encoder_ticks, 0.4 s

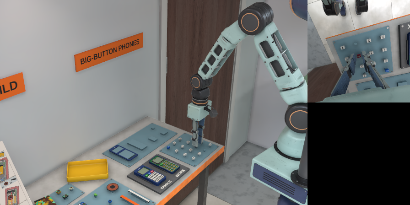R joints -22 28 -13 122 12 31 -10, 425 77 41, 0 0 -100, -17 98 0, 22. Torso joints 353. Base. Camera -467 1121 898, 67 -59 -44, -66 -75 0
1799,2369,1904,3439,2185,2398,1937,22,353,0,0,2048

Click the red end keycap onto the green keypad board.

1801,2382,1908,3440,2188,2382,1936,22,353,0,0,2048
